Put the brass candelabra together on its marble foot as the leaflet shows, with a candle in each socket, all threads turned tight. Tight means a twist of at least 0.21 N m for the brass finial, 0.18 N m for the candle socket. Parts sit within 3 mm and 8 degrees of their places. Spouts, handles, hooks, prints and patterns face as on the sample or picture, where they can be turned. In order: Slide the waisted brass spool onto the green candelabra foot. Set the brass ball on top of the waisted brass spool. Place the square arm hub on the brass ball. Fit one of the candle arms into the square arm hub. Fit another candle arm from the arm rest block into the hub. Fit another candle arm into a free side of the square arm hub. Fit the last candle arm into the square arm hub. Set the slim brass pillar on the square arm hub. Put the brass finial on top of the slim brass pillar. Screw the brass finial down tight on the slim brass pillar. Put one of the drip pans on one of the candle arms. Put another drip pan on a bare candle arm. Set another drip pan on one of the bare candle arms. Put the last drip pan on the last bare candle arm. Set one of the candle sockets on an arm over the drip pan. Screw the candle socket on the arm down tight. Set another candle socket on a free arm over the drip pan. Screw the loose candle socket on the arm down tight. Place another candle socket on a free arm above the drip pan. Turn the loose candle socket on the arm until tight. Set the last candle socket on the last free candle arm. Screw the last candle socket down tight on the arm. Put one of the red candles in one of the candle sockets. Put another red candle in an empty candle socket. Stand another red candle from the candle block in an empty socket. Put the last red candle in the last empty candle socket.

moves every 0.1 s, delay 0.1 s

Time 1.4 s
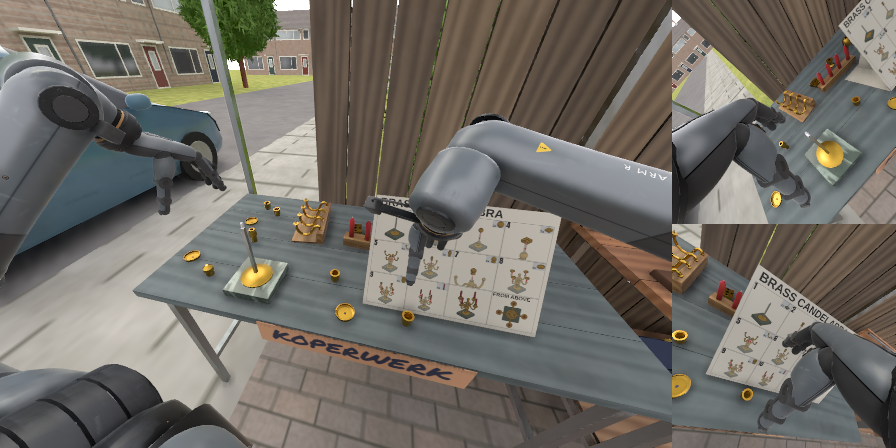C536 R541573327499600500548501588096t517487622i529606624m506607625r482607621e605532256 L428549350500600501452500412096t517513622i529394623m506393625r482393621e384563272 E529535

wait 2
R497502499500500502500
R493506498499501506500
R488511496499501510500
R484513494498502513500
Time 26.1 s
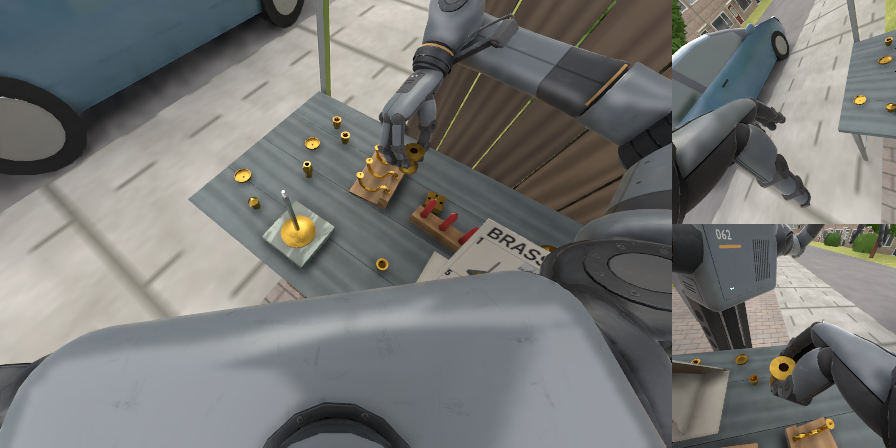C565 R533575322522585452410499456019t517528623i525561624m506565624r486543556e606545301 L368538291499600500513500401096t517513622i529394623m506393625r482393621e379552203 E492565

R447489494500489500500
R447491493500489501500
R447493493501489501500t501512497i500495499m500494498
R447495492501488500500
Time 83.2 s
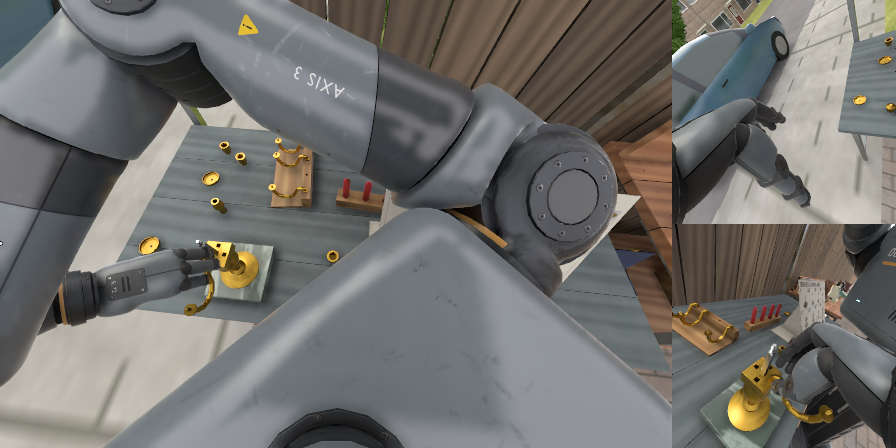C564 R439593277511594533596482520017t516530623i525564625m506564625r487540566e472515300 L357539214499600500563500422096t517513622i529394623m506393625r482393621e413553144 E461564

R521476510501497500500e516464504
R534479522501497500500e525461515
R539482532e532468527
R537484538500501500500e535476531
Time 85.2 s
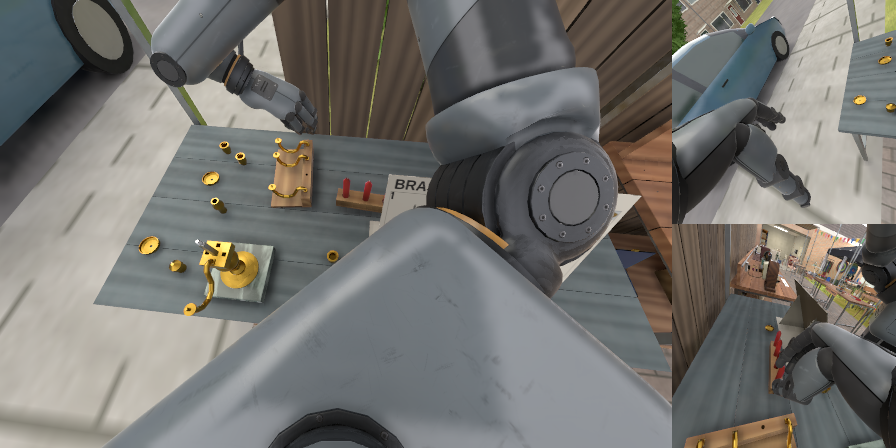C564 R483584358532592522583485446017t516530623i525564625m506564625r487540567e518500336 L357539214499600500563500422096t517513622i529394623m506393625r482393621e413553144 E461564

R498520526501518500500
R496521523501518500500
R493523520502518500500
R492525517501518500500
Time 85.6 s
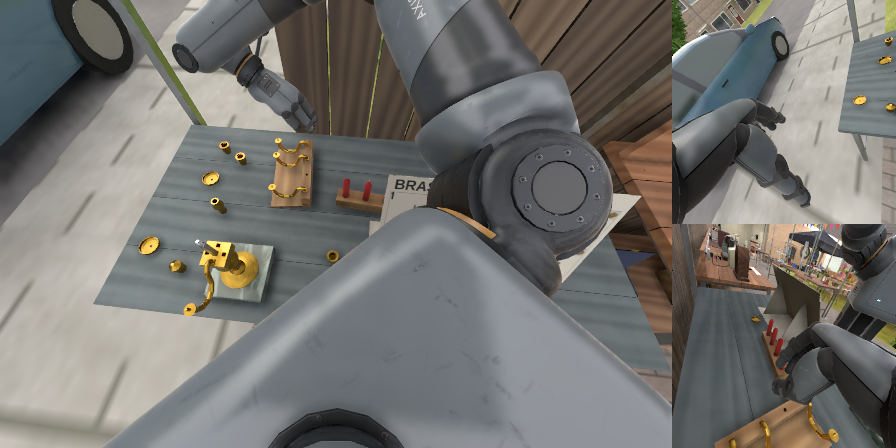C564 R482593368537592513564485425017t516530623i525564625m506564625r487540567e513512340 L357539214499600500563500422096t517513622i529394623m506393625r482393621e413553144 E461564

R490528513501518501500
R488530510501518501500
R485531506501518500500
R484531502501517500500
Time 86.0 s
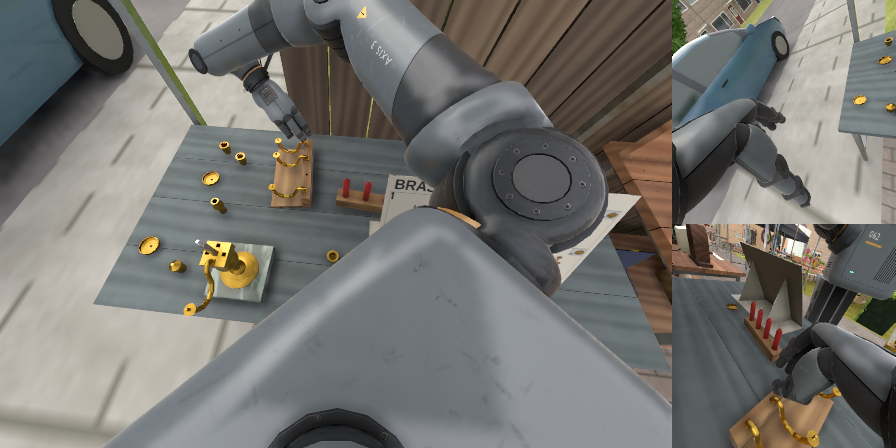C564 R477606373540592503542485410017t516530623i525564625m506564625r487540567e505528340 L357539214499600500563500422096t517513622i529394623m506393625r482393621e412553144 E461564

R487525499501512500500
R492517499501508501500
R496508499501504501500
hold
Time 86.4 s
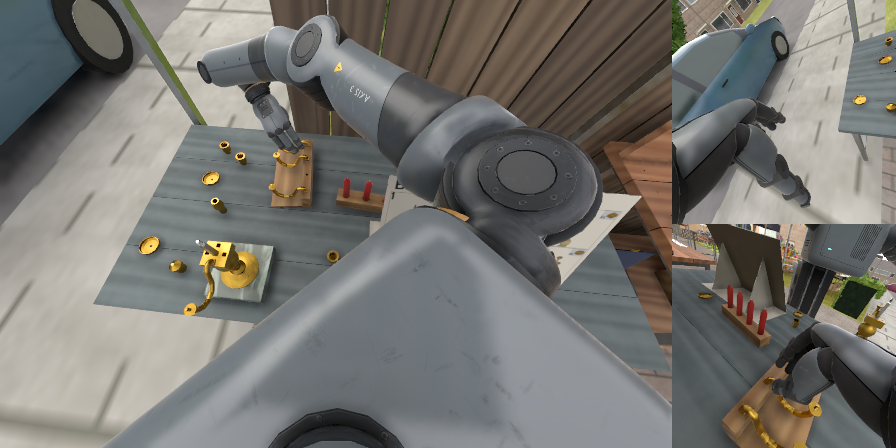C564 R473615372540592497526486404017t516530623i525564625m506564625r487540567e498543337 L357539214499600500563500422096t517513622i529394623m506393625r482393621e413553144 E461564

hold
hold
R503510498499499500500e499503498
R507520495e501505500
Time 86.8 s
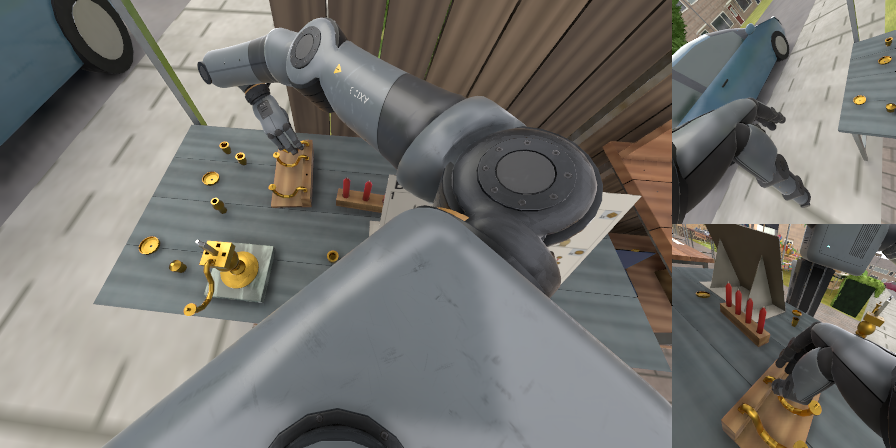C564 R473616372540592498526486404017t516530623i525564625m506564625r487540567e497544336 L357539214499600500563500422096t517513622i529394623m506393625r482393621e413553144 E461564

R510524496
R510521499500499500500
R506514500
hold
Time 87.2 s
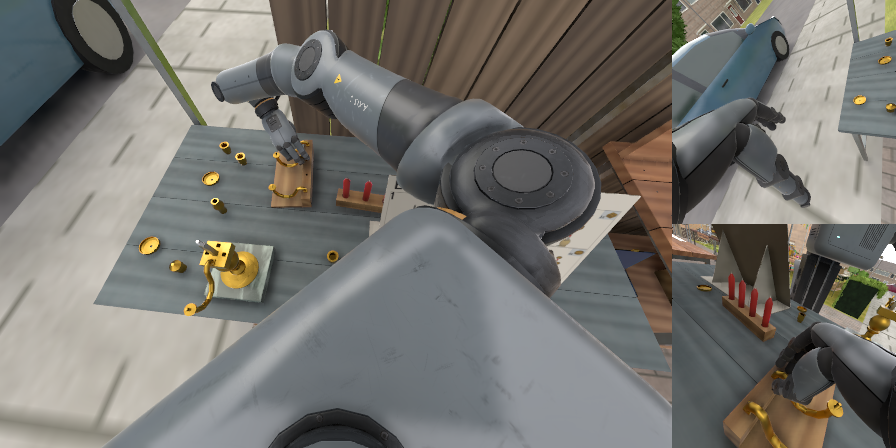C564 R476625371540592497527485405017t516530623i525564625m506564625r487540567e498547337 L357539214499600500563500422096t517513622i529394623m506393625r482393621e413553144 E461564

hold
hold
Rt500501501i500496500m500497500
Rt500504501i499494500m500495500
Rt500504500i499493499m500495500
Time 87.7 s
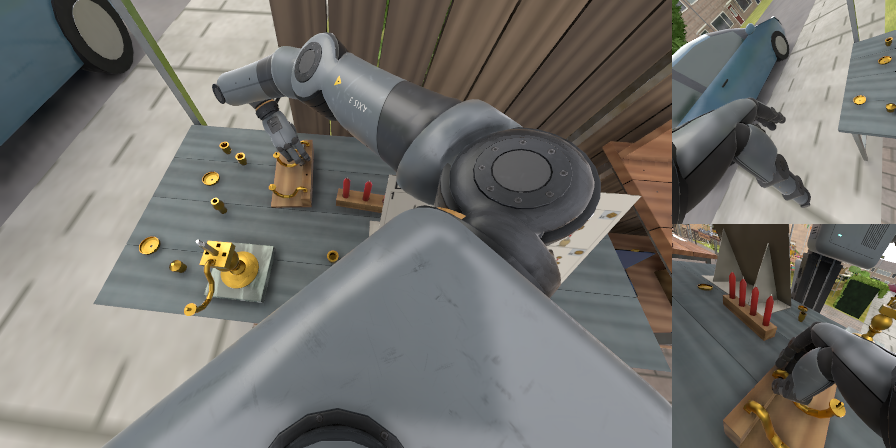C564 R476626371540592498527486405016t516531623i525563625m506563625r487540567e499548336 L357539214499600500563500422096t517513622i529394623m506393625r482393621e413553144 E461564

Rt500506500m500495500
Rt500506500i500499500m500495500
Rt500505500i500499500m500495500
Rt501502499i500497499m500499499
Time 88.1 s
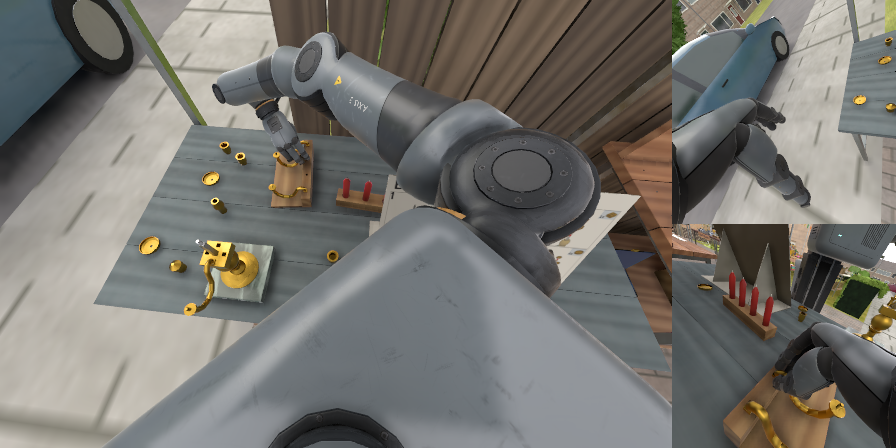C564 R476625371540592498527486405007t516535624i525559625m506557625r487540567e499548337 L357539214499600500563500422096t517513622i529394623m506393625r482393621e413553144 E461564

Rt501509497i499493498m500496498r500500499
Rt502516494i499490497m500493496r500500497
Rt502520492i499488496m500490495
Rr500500497
